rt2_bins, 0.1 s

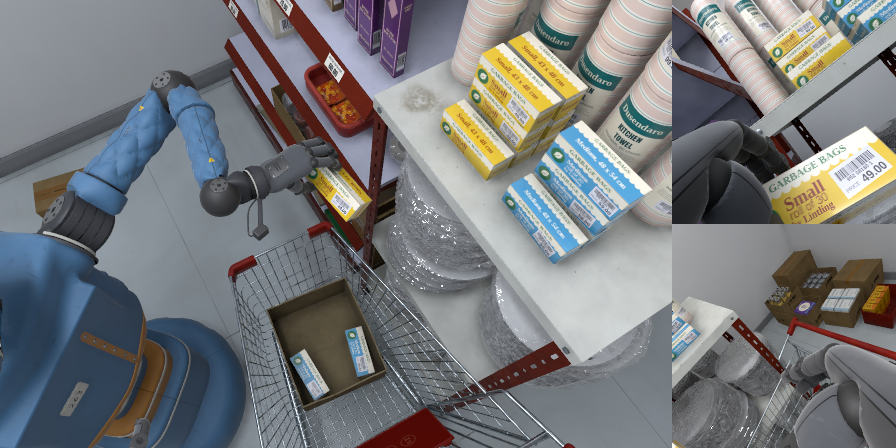R 508 -56 1325, 0 88 -48, 91 -19 -36, 96, tips 17 -13 122, 29 106 123, 6 107 125, -18 107 121. L 521 475 1107, 46 47 -76, -51 -56 -65, 48, tips 16 -10 123, 26 -74 125, 6 -75 124, -15 -75 121. Camera 690 -5 1948, -13 41 -90, 97 26 -2

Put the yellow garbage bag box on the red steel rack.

0 128 128 128 128 128 128 0 128 128 128 128 128 128 128 128 128 128 128 128 130 130 138 139 119 131 167 128 128 128 128 128 128 128 128 128 128 128 128
